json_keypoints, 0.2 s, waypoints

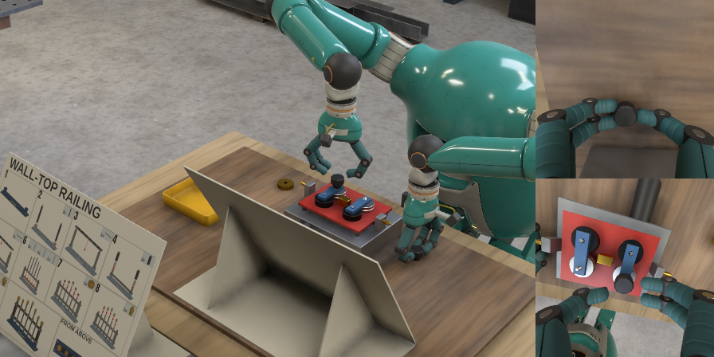R 448 -36 128, -2 0 -100, 43 -90 -1, 38, tips 0 -28 130, 12 27 131, -12 27 131. L 415 164 18, 0 2 -100, 99 15 1, 20, tips 0 21 129, 12 -17 130, -12 -15 131. Base. Camera 1591 1067 1082, -56 -65 -52, -76 65 1
{"right": {"points": [449.9, -35.6, 247.8, 435.3, -9.9, 128.0, 460.4, -61.9, 127.7], "thumb": [0.0, -27.9, 129.7], "index": [11.5, 26.8, 130.8], "middle": [-11.5, 26.8, 130.8]}, "left": {"points": [414.4, 162.3, 137.9, 434.5, 167.1, 18.0, 394.9, 161.3, 17.8], "thumb": [0.0, 21.3, 129.3], "index": [11.5, -17.0, 130.1], "middle": [-11.5, -14.5, 130.7]}, "base": [0.0, 0.0, 0.000]}

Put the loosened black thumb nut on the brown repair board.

{"right": {"points": [451.5, -34.1, 233.0, 430.1, -12.3, 113.4, 467.3, -56.5, 112.7], "thumb": [0.0, -27.7, 129.6], "index": [11.5, 27.1, 130.9], "middle": [-11.5, 27.1, 130.9]}, "left": {"points": [414.5, 162.3, 137.1, 437.3, 167.4, 17.2, 392.2, 160.8, 17.0], "thumb": [0.0, 24.8, 129.3], "index": [11.5, -20.5, 130.0], "middle": [-11.5, -18.1, 130.8]}}
